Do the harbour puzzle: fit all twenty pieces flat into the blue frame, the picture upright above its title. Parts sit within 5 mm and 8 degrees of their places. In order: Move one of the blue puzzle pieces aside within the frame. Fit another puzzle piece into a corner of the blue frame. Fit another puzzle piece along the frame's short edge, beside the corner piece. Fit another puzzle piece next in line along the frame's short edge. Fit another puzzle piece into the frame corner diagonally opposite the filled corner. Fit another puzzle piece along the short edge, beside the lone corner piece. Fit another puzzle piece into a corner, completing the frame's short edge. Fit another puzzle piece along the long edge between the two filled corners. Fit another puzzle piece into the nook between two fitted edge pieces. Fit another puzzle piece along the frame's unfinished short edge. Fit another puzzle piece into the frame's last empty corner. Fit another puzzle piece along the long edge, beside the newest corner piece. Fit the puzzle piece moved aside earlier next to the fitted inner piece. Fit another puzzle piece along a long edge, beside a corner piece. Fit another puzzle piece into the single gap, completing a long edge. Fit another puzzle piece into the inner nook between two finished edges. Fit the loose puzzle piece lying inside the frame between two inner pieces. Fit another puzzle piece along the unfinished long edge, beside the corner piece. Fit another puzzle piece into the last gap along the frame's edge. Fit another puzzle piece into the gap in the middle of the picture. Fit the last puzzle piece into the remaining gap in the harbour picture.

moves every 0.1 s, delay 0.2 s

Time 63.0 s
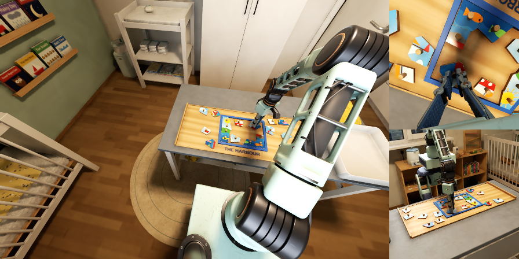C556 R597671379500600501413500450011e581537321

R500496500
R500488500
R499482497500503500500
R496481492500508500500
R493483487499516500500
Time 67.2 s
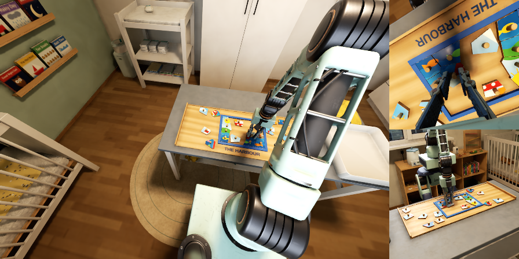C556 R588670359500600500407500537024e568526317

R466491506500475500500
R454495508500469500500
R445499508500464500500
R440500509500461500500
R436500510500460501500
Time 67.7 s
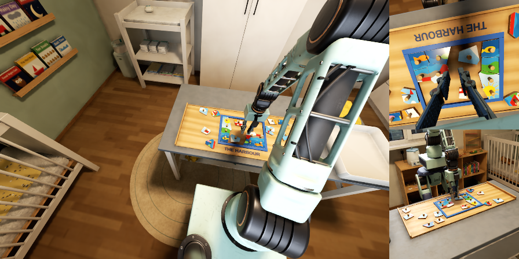C556 R573663361500600501400500501024e562520313

R438500510499461501500
R441500509500462500500
R446500509500465500500
R454500507500471501500
R463501506500477501500
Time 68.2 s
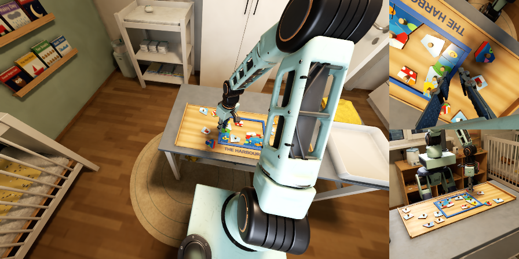C556 R540663366500600500426500433024e550521317

R474505504500484501500
R484509502500490501500
R493508501
hold
hold
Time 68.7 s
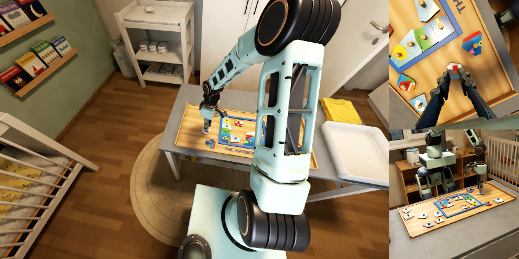C556 R522665369500600500457500410024e545525321

hold
R500506500
R500512500
R500513500
R501511500
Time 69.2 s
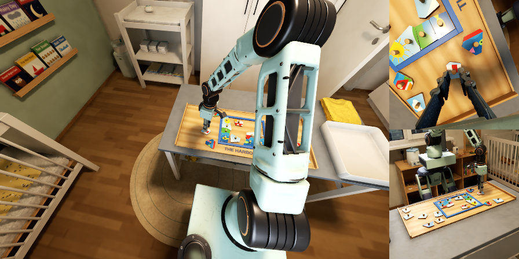C556 R521667369499600500458500409024e545526322

hold
R500502500
hold
hold
R500500500500500500476
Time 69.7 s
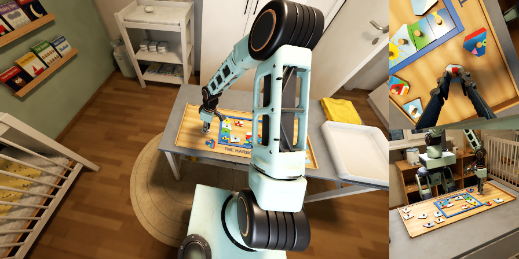C556 R522671369499600500458500409024e544529325

hold
hold
hold
hold
hold
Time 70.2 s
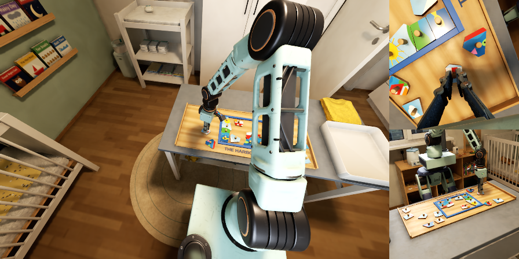C556 R522672369499600500458500409011e544529325

R500498500
R500492500
R501485500500501500500
R507481500500506500500
R514482500500512500500
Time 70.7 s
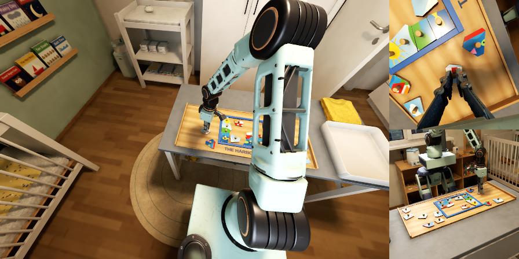C556 R522669369499600500458500409011e544528324

R522486500500520500500
R528490500499527499500
R533495499499533500500
R538499500500539500500
R542500499500542499500
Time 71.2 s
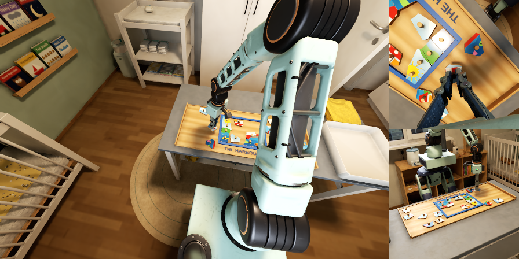C556 R532661369500600500429500430011e547522318

R544500500500545499500
R546500500500547499500
R549500500500549499500
R549500499500549500500
R548500499500549500500
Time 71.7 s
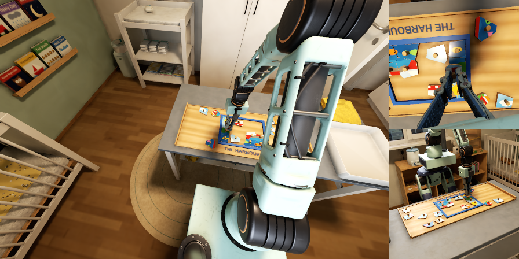C556 R557661369500600500400500508011e551521316

R547501499500549499500
R546500500500547499500
R543500500500544499500
R539500499500540499500
R535500500500536499500
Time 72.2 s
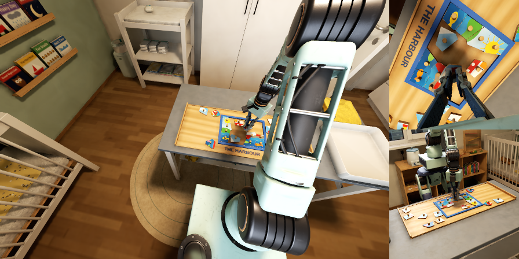C556 R583661369500600500446500584011e556523318

R531501500500531499500
R525505500500523499500
R519509500501515500500
R511514500501508500500
R505517500
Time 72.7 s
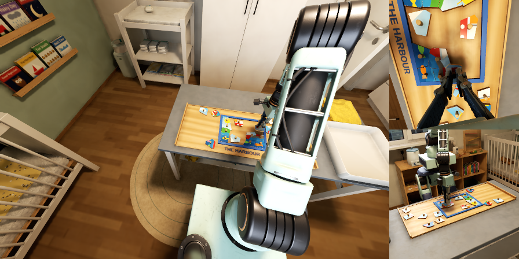C556 R599663369501600499500501600011e560528322

R500512500
R500504500500500500500
hold
hold
R499501500
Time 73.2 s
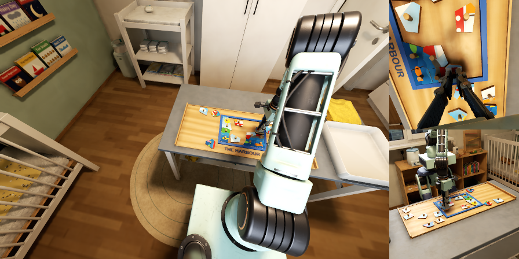C556 R601668369500600500505500600011e563532325

R499502500
R499505500
R500507499
R500507498
R500505498
hold
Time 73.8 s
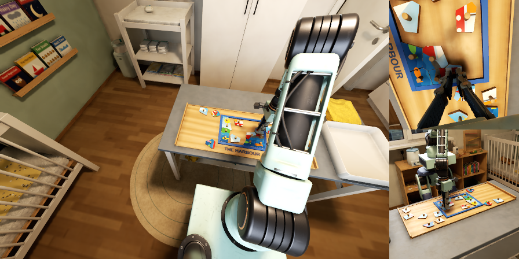C556 R601670368500600500505500600011e563534325

hold
hold
R500500500500500500513
hold
hold
hold
